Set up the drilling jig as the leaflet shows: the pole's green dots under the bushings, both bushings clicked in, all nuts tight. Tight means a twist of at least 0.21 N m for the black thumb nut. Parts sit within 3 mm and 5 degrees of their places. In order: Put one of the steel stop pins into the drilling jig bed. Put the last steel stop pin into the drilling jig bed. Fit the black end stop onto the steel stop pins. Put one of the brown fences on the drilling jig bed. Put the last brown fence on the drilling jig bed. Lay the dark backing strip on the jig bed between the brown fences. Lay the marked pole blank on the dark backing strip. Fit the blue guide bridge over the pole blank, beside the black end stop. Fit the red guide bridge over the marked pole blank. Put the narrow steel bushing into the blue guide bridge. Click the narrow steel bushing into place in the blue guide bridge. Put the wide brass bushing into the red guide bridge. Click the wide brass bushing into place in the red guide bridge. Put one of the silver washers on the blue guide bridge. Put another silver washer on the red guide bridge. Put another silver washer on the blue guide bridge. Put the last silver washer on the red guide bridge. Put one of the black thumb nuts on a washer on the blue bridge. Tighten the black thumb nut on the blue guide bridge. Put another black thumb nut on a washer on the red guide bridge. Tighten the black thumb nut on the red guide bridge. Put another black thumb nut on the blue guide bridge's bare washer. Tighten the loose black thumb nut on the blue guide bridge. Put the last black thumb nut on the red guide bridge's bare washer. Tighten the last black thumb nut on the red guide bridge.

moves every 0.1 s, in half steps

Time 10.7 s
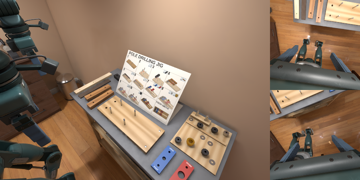C542 R439569296500600501564500423110e425526222 L401569363501600500564499424110e345528412

hold
B500499501
B502496503
B504492507
B505488511
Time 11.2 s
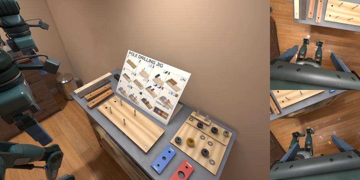C542 R440568296501600501565500424110e428526223 L402569363501600500565499424110e345528411

B507484514
B509481516
B510478519
B511474523
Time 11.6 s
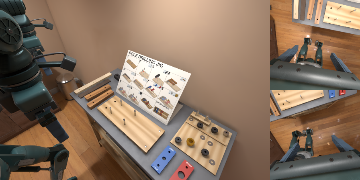C542 R449569298500600500569500427110e440526223 L407569362501600500569499428110e348528408

B513472525
B514470527
B515468529
B516466530
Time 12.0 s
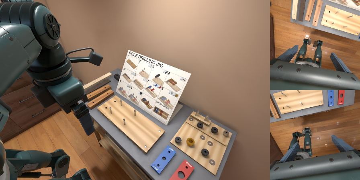C542 R463569301500600500575500433110e460526227 L416569362501600500575499434110e353528403

B517464531
B517463532
B517463533
B517464533
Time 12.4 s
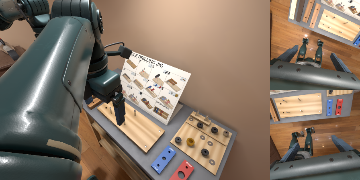C542 R479569307500600501581500441110e484526232 L426569362501600500581499441110e360528397

B517464532
B517464531
B517465530
B516467530
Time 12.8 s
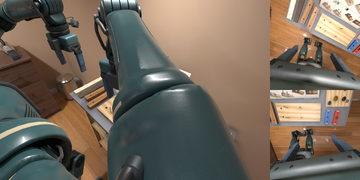C542 R494569314500600501586500449110e506526240 L437569364501600500586499450110e367528392

B514469528
B513471525
B512474523
B511477521
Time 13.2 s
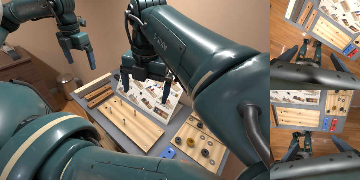C542 R506569321500600501590500456110e524526249 L445569366501600500590499457110e373528388

B509480518
B507483515
B506487511
B504491508
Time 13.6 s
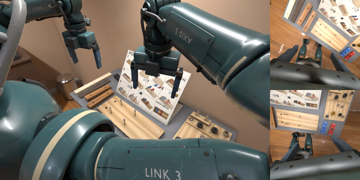C542 R513569326500600501592500461110e534526254 L449569368501600500592499461110e377528387

B502495505
hold
hold
hold
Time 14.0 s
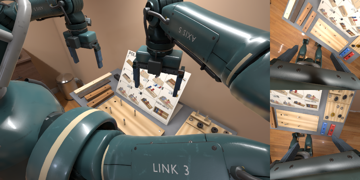C542 R514569326500600501592500461110e536526255 L450569368501600500592499462110e377528386

hold
L492512513
L479528529
L469548546
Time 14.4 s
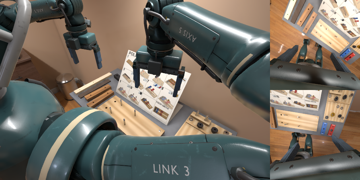C542 R514569326500600501592500461110e536526255 L448572371501600500592499462110e374530388

L463562555
L461568557
L459568557
L459568557500500502500e454536511
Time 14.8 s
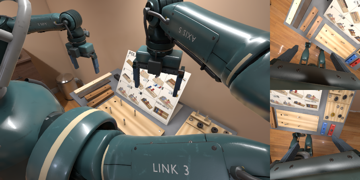C542 R514569326500600501592500461110e536526255 L439587384501600500592499462110e364540393

L461568557
L461568557
L461570557
L459570559
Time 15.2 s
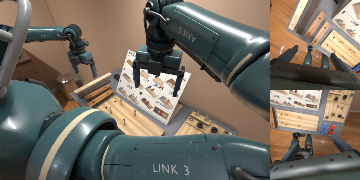C542 R514569326500600501592500461110e536526255 L431602397500600500592500462110e355549394

L461568559
L461566557
L461564555
L469554544
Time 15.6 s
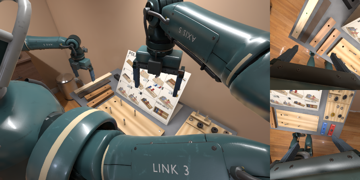C542 R514569326500600501592500461110e536526255 L422617410500600500592500462110e348558394

L479538531e490510499
L489518517
hold
hold
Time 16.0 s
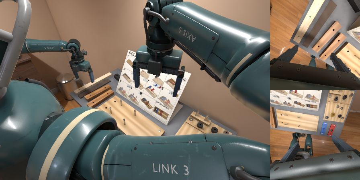C542 R514569326500600501592500461110e536526255 L419622414500600500592500462110e346559394

L500500500
hold
R502500500
R506502499500502500500
R513504496500506500500e500504490
R517504492502508498500e498506484
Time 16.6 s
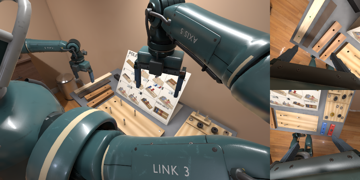C542 R515569326500600501591500459110e536527254 L419622414500600500592500462110e346559394

R524506491502510498500e499510480
R528510488502512498500e501514478
R532512487502514498500e502518472
R537516485502514500500e500520472
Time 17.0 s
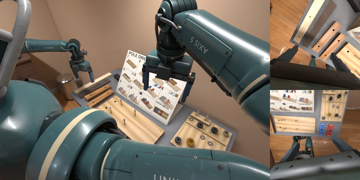C542 R522571323501600503587500451110e536530249 L419622414500600500592500462110e346559394

R537520483502516500500e500522472
R539522482504516501500e501526470
R539526480504516501500e502532470
R537532479502516500500e504536474
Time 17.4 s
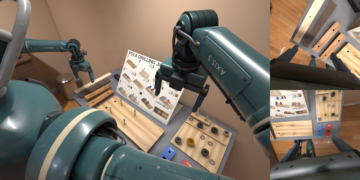C542 R531576319501600505581503441110e537536243 L419622414500600500592500462110e346559394

R535536481502516502500e504538476
R531538482502514502500e503538478
R528542486500512502500e506538485
R524546489500512502500e508542487
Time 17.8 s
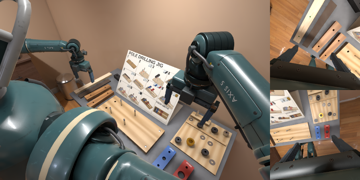C542 R538585315499600507573505432110e538545238 L419622414500600500592500462110e346559394

R519546493499510504500e509544491
R515546494499506504500e510544500
R512548498498504502500e510542500
R508546503498504502500e511538506
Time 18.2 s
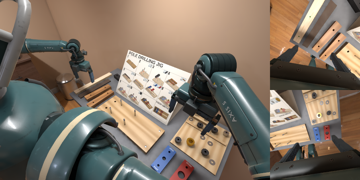C542 R542596314497600506569507428110e540555237 L419622414500600500592500462110e346559394

R505544507498502502500e512536512
R503540509498500500500e511530510
R501538508496498497500e511526510
R499534510e510524512
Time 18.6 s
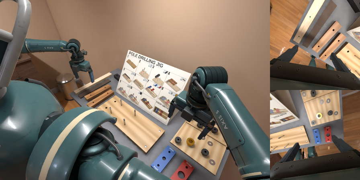C542 R542605315497600504569505427110e542562239 L419622414500600500592500462110e346559394

R499530510496498497500e511522518
R499526510496496497500e510516516
R499522510e510514514
R499520508498498498500e506512511
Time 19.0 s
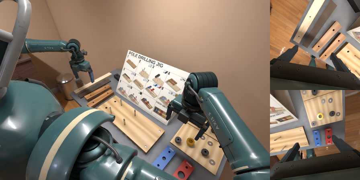C542 R542611317498600502570503429110e544566243 L419622414500600500592500462110e346559394

R499516508499498496500e506508511
R499512506498498498500e505504507
R499508504498498498500e505502507
R500506502e503502505
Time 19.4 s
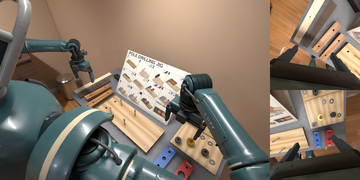C542 R542614319500600500571500430110e545567245 L419622414500600500592500462110e346559394

Re502502502
hold
hold
R514504514500500500460
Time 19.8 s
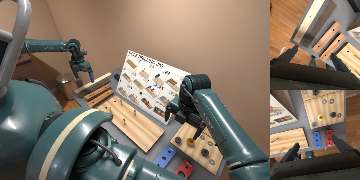C542 R542615319500600500571500430110e545567245 L419622414500600500592500462110e346559394

R529508533500498500460
R545518549500498500460
R556528559500500500500
R561532564
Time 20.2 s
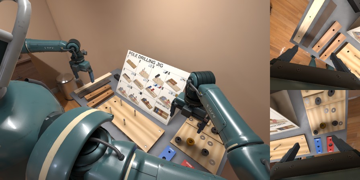C542 R550618327500600500572500430110e549568255 L419622414500600500592500462110e346559394

R561532566500500500460
R561532566500500498460
R561532566502500498460e510506566
R563532564502500498460
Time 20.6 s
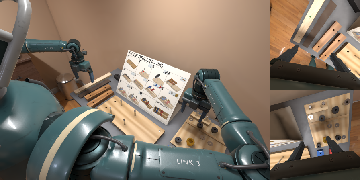C542 R565626343499600499572500430070e552571270 L419622414500600500592500462110e346559394

R563532566500500498460
R561534566500500500465
R559530564
R549524552
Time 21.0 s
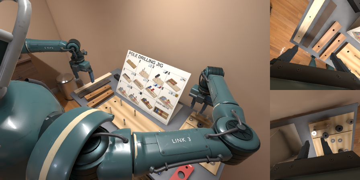C542 R577632355499600499572500430038e551574288 L419622414500600500592500462110e346559394

R533516535
R517508519
hold
hold
